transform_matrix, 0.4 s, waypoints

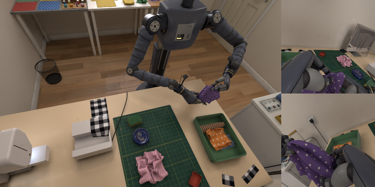R 496 38 916, 10 93 -34, 99 -9 5, 34, tips 15 24 125, 15 101 125, 6 44 75, -10 40 66, -21 39 59. L 494 74 1011, -4 -86 -51, -98 13 -14, 0, tips 13 -40 124, 16 -54 126, 6 -45 62, -10 -43 56, -22 -42 51. Base. Camera 874 -573 1677, -54 23 -81, 28 96 8
right matrix: -0.020 0.995 0.099 0.496 0.347 -0.086 0.934 0.038 0.938 0.053 -0.344 0.916; gripper: 0.034; thumb: 0.015 0.024 0.125; index: 0.015 0.101 0.125; middle: 0.006 0.044 0.075; ring: -0.010 0.040 0.066; little: -0.021 0.039 0.059
left matrix: -0.191 -0.981 -0.038 0.494 -0.499 0.131 -0.857 0.074 0.845 -0.145 -0.515 1.011; gripper: 0.000; thumb: 0.013 -0.040 0.124; index: 0.016 -0.054 0.126; middle: 0.006 -0.045 0.062; ring: -0.010 -0.043 0.056; little: -0.022 -0.042 0.051
base: 0.000 0.000 0.000

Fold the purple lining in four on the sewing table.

right gripper: 0.027; thumb: 0.015 0.031 0.125; index: 0.015 0.102 0.125; little: -0.022 0.039 0.060
left thumb: 0.016 -0.050 0.121; index: 0.019 -0.040 0.121; middle: 0.006 -0.045 0.063; little: -0.021 -0.041 0.052
